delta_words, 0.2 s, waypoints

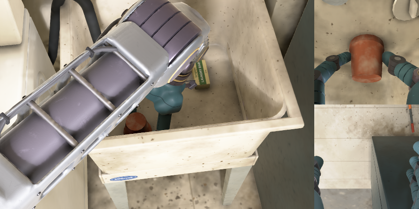R 332 934 -86, 0 100 0, -12 0 99, 202, tips 0 -119 232, 37 116 235, 0 116 235, -37 116 235. L -85 1148 558, -42 88 -21, 45 0 -89, 68, tips 0 49 232, 37 -163 208, 0 -47 235, -37 -163 208. Camera 1198, -3 88 48, 100 3 0

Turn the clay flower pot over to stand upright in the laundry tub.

R right 0 tipaway 0 L right 1 up 12 away 1 tipaway 1 tipright 2 close 16t500491497i500511508m500515496r500511508
